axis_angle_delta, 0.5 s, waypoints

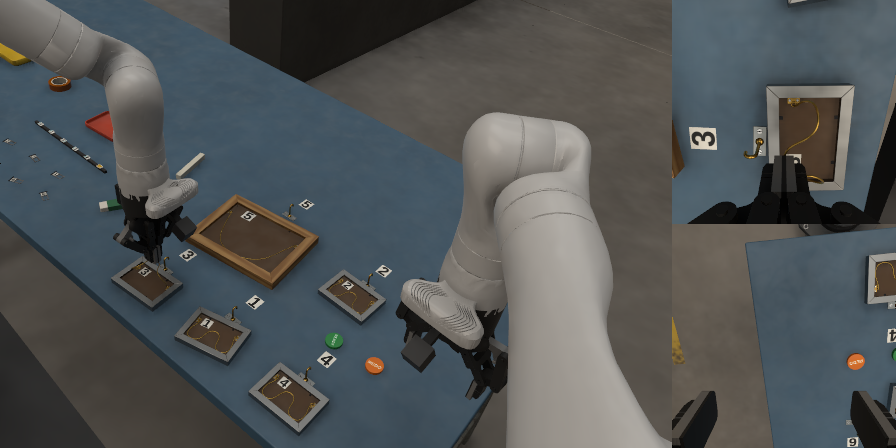R 456 -295 211, 0 0 -100, 0 100 0, 85. L 372 210 69, -1 0 -100, -99 -15 1, 0. Camera 22 -445 807, 58 46 -67, 69 -72 11

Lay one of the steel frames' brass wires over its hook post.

right position: 0.0 0.0 0.0
left position: 4.9 1.0 -1.6; rotation: -0.15 0.99 0.01 19.6; gripper: 0.0
